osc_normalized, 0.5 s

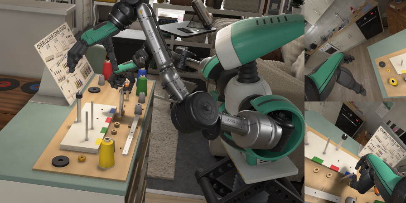R 472 -278 1002, 6 -2 -100, 93 -36 6, 8, tips 17 31 107, 18 64 108, 6 43 74, -10 40 66, -21 40 59. L 584 121 1251, 0 0 -100, -100 0 0, 96, tips 15 12 123, 21 -106 124, 4 -106 125, -13 -107 122, -28 -104 102. Base. Camera 602 1126 1627, -17 -89 -43, -99 15 8

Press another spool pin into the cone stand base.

[0.002, -0.002, -0.134, 0.000, 0.000, 0.000, 0.84, 0.000, 0.000, 0.000, 0.000, 0.000, 0.000, 0.000, 0.000, 0.000, 0.000, 0.000, 0.000, 0.000, 0.000, 0.000, 0.000, 0.000, 0.000, 0.000, 0.000, 0.000, -1.00, 0.000, 0.000, 0.000, 0.000, 0.000, 0.000, 0.000, 0.000, 0.000, 0.000, 0.000, 0.000, 0.000, 0.000, 0.000, 0.000, 0.000, 0.000]
